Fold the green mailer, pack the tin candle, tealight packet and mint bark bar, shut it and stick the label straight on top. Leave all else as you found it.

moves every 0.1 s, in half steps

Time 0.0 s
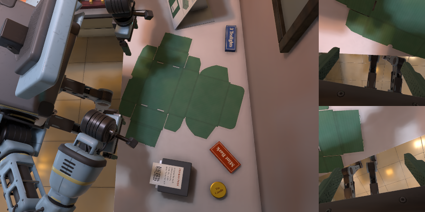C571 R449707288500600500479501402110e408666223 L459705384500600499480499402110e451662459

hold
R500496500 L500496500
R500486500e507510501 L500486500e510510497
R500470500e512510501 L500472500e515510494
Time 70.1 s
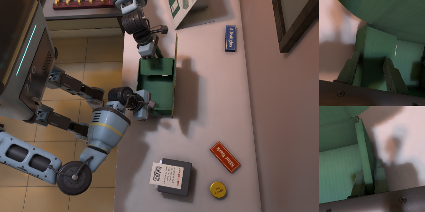C571 R482745322554584495492500400009e423682255 L484733373538588472483477404043e446671461

L505518502536482474490
L504522507525486480500
L503530505514492488490
L503536510506496494500
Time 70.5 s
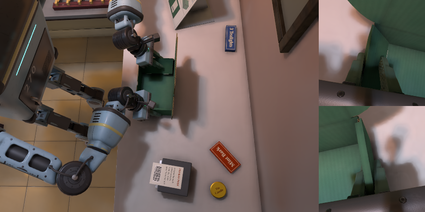C571 R482745322554584495492500400009e423682255 L485736374554584496492500400025e451676452

L501536506500500500494
L502534508e496508505
L501534506e497508499
L501524506500498500500e497506499
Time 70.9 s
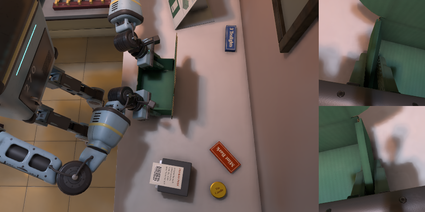C571 R482745323554584495492500400009e423682255 L485742375554584495492499400020e450678452

L501514506500498500490
L502510508501500502490
L502506504501500502494
L502506504
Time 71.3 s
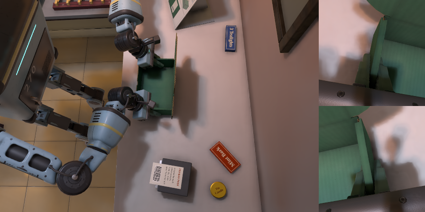C571 R482745322554584495492500400009e423682255 L485743377554584495492499400009e449677453

hold
L502506504500498500500
hold
hold
L502516504
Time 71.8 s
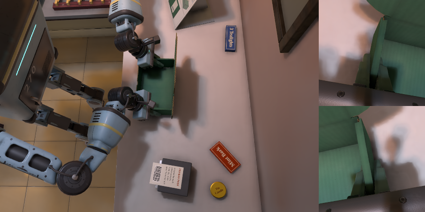C571 R482745322554584495492500400009e423682255 L485743377554584495491500400008e449677453

L503524505
L501534506
L502544508500498500508
L502554508
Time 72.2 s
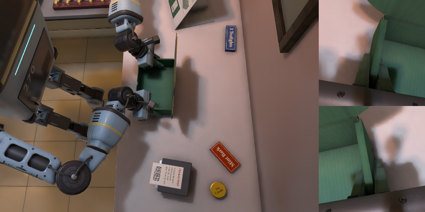C571 R482745323554584496492500400009e423682255 L485745377555584495492499400010e449678453

L501562511501498502508
L503546510
hold
hold
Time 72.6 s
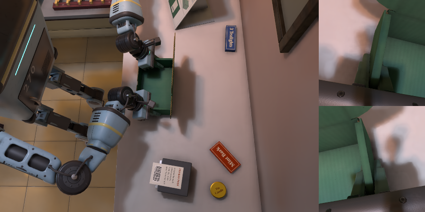C571 R481745323554584496492500400009e423682255 L485746377552585495492499400010e449679453

hold
hold
R504510498500500500509 L507518505502500495510
R504500498500502500523 L506496503503500496522
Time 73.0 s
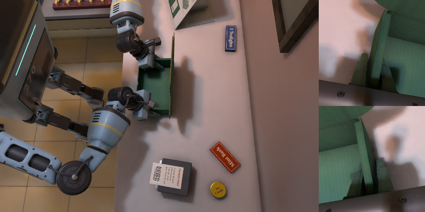C571 R481745323553584496492500400025e423682255 L485746377551586495491499400024e449679453

R496470497499502507500 L499464503503500501500e506478503
R484436500500502513504 L488432502500500509505e507458510
R468416499502502521500 L469412505500498521500e506448515
R456416490503502528503 L454414511502496529505e506450515
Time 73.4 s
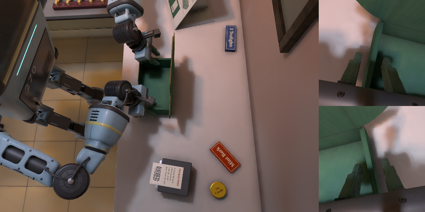C571 R476731322542590496490500400039e424676253 L480731378541591496493499400041e450672455

R452438458504506525500 L448436517500492530500e500462516
R448466424505512522504 L449464523499490528503e493476520
R445480407506516520500 L455480522501490522500
R444484403506518520504e441482423 L463488520501490518503
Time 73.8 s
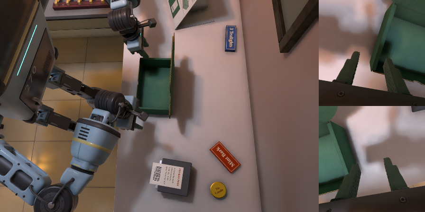C571 R465723306527596497481502402047e418670240 L470723382524597498500498400047e449666459

R444486403506518520500e435480426 L468490517500490516500
R445486402505516518504e431482430 L470492516500490516503
R445488402503516519500e427484435 L469492514500492516500
R450484411505516518500e428482446 L472490515499492514500
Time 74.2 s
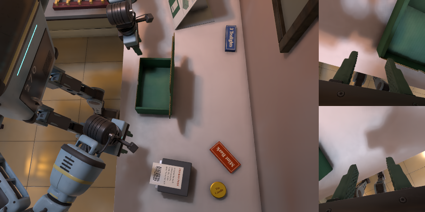C571 R453719284514599498469503405051e402665224 L463720386513599499507498400050e447664462

R469490446504510512500 L483494511
R489500483
L500504500501500502500
hold
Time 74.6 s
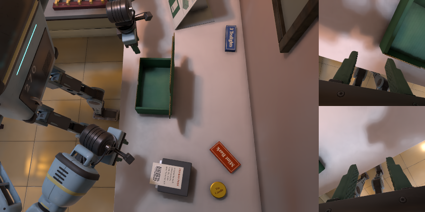C571 R451718280510599499466503406051e396664220 L462720387510599499509498400050e446663463

L500502500
hold
R500500500
R500498500
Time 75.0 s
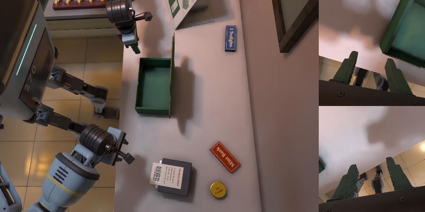C571 R450718280510599499466503406051e396664220 L462720387510599499509498400050e446663463

hold
hold
hold
B503502502
B512509507
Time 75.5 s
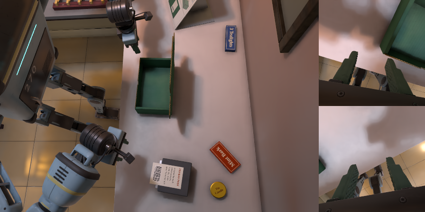C571 R451717281511599499466503406051e397664220 L462719387510599499509498400050e447664463

B523517514
B532524519
B536527521
B533526520
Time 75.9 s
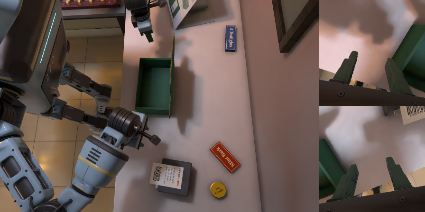C571 R472718294510599500472503404051e418664229 L477720402510599500515498401050e455664475

B526520516
B515511509
hold
hold
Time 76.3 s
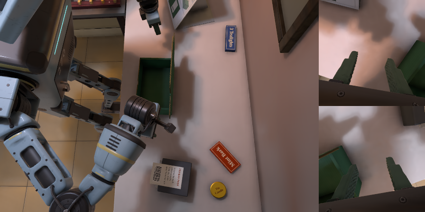C571 R480718300510599500474502403051e431664236 L482720407510600500517498402050e460664482

hold
hold
hold
hold
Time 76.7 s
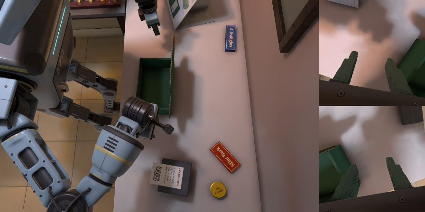C571 R479718300510599500474503403051e430664235 L481720407510599500517498402050e460664482

R499500498
hold
hold
hold
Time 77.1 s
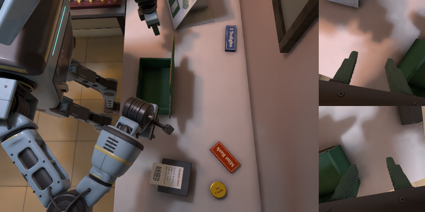C571 R479718300510599500474503403051e430664235 L481720407510599500517498402050e460664482

L532490517498468492504
L564478531497438486507
L591474530496432484500
L610476518496438484503
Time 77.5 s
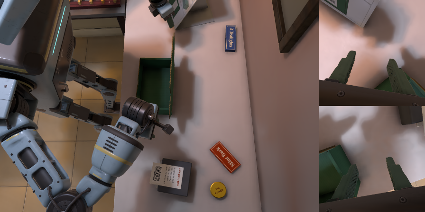C571 R479718300510599500474503403051e430664235 L497715412519598504556492417060e459663483

L617480507497444486500e529492466
L619486502498448488500e537492455
L618494496498450488500e540498444
L619502493498454488505e541504437
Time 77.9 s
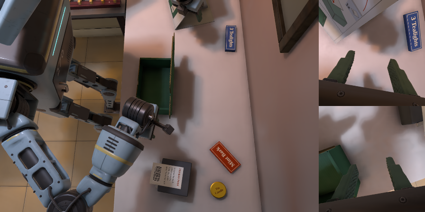C571 R479718300510599500474503403051e430664235 L523713413525596511582484446065e467662473

L617510489496456488500e541506428
L613524487496456488500e538512418
L604534483498458488500e534516411
L593544482499462489503e530518404
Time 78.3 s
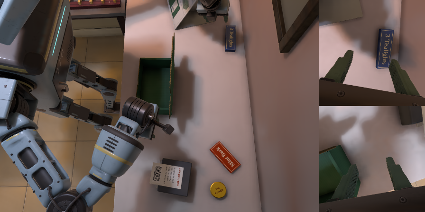C571 R479718300510599500474503403051e430664235 L548718410528594517594476476068e475664455

L577550483499474494500e524520410
L561546483500486496500e515518417
L551550484501494497500e509518416
L543538486501496497500
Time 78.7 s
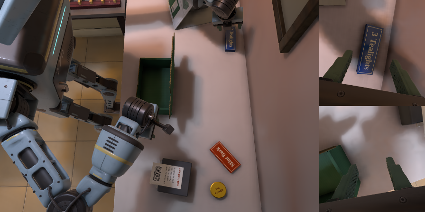C571 R479718300511599500474503403051e430664235 L562728407529594520596474487068e479668435

L521524493
hold
hold
hold
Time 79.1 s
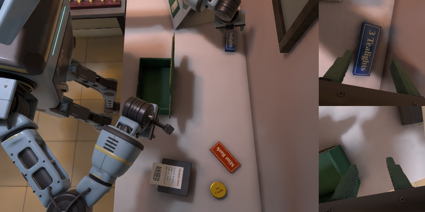C571 R479718300510599500474503403051e430664235 L563729407529593521595473487068e479669430

hold
L501500497
L499500498
hold
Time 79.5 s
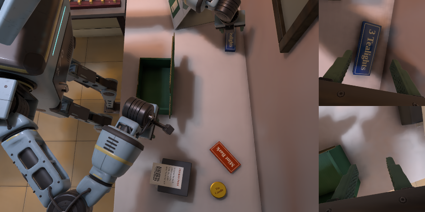C571 R479718300510599500474503403051e430664235 L563729407529593521595473487068e479669430

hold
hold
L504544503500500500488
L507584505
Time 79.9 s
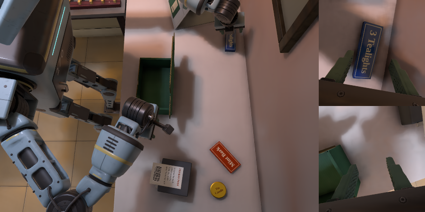C571 R479718300510599500474503403051e430664235 L564736407529593521595473487057e479670428

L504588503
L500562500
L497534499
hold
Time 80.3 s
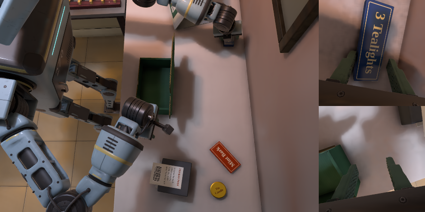C571 R479718300511599500474503403051e430664235 L565745407530593521595472487055e477676418

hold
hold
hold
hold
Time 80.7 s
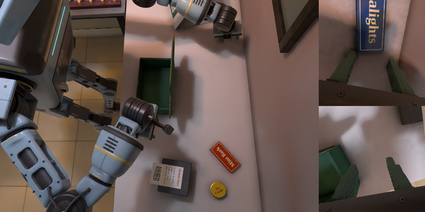C571 R479718300510599500474503403051e430664235 L565745407530593521595473487055e477676417

L498482501499500498505
L496456500
L497458504499500498500
L498484501
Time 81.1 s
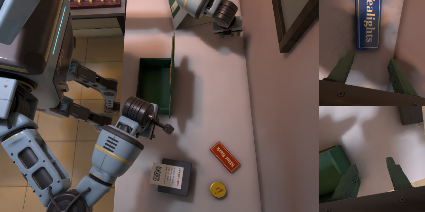C571 R479718300510599500474503403051e430664235 L563739408530593521595472487060e478674427

hold
hold
hold
hold
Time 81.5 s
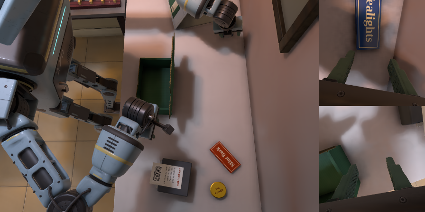C571 R479718300510599500474503403051e430664235 L564739408530593520595472487060e478674427

hold
hold
R498500501 L497500499 B501500500
R492500502 L492500502 B504499500
R486500503 L487500505 B507499500
